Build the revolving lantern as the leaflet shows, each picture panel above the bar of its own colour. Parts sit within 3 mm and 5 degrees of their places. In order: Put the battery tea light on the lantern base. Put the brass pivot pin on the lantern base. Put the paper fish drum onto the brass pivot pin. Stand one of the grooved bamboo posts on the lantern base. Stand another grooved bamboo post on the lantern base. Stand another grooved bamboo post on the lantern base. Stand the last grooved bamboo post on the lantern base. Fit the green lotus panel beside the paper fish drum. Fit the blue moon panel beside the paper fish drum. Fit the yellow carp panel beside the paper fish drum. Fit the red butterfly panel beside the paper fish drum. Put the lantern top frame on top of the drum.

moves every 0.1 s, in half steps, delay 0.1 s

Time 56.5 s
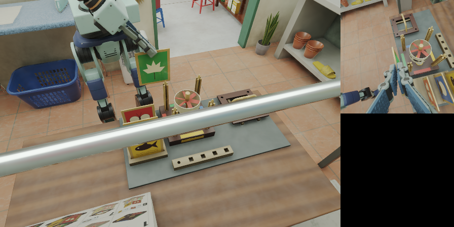C551 R486588385557581513525498403003e451477443

R582448485
R577462478
R564480481
R542504485e528516491
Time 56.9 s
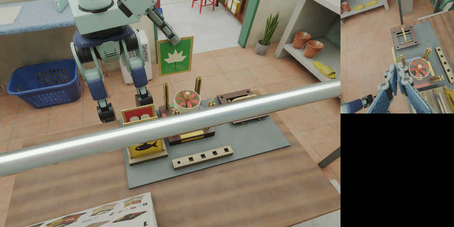C551 R504578382556581515526500403003e453477447

R524518489
R511522494
R502518499
hold
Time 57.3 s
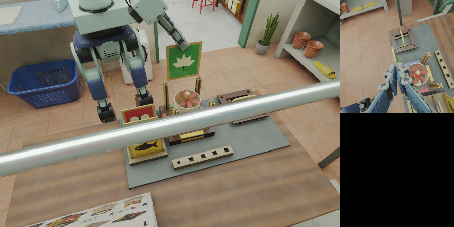C551 R508581380557581515525500403003e458480445

hold
hold
R500504500501500502500
R500508500
R500510500
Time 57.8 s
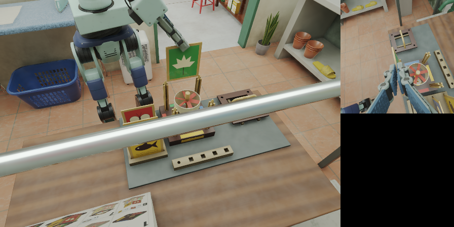C551 R508582380557581515525500403003e458480445

R499510498
R499510498
R500510500
R500508500
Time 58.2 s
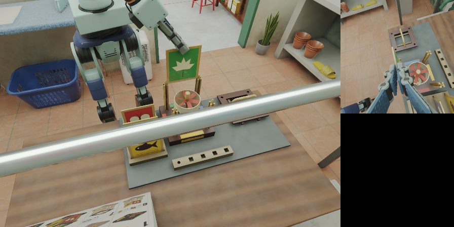C551 R508584380556581515525500403003e459481443

R500506500
R500508500
R500508500
hold
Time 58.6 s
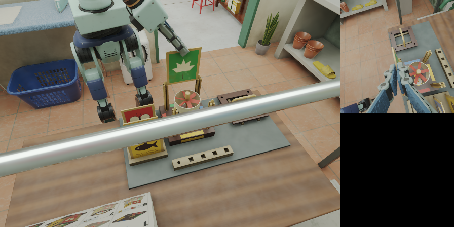C551 R508586380557581515525500403003e460482443

hold
hold
R499520498
R499544498
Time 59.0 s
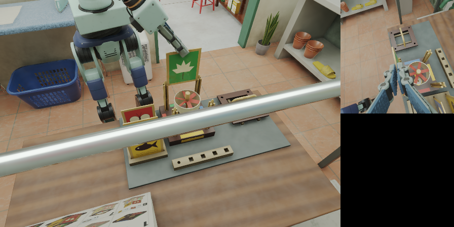C551 R508588380556581515525500403003e460482442

R500568500502500499500
R500582500
R500588500e533542464
R498588501
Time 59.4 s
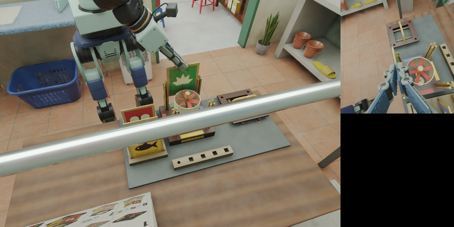C551 R508603380557581516525501403003e464487436

R498570501
R499550498
R500532500
R501520502
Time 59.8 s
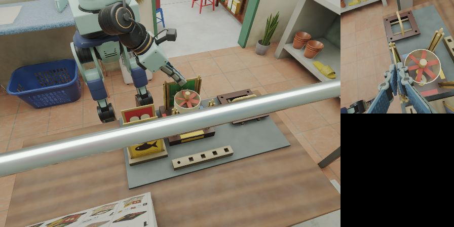C551 R508617380557581516525501403003e469495429

R498508501
hold
hold
hold
R500502500501500502510
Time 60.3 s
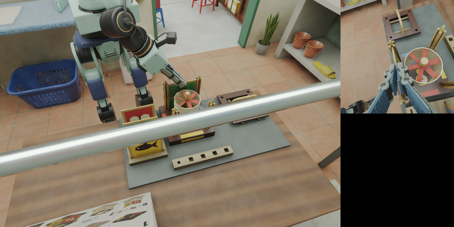C551 R508618380557581515525500403003e470497428

R500502500501500502508
hold
hold
R499488498
